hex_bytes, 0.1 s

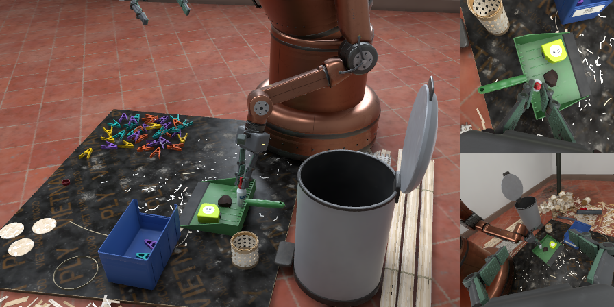R -216 454 1460, 48 54 -69, -82 -1 -58, 138. L 1 940 1235, -24 94 -23, -70 0 71, 17. Camera 1055, -2 56 83, 100 4 0

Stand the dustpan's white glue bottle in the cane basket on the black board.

8008008008008008000008177FF79E800800800E7A
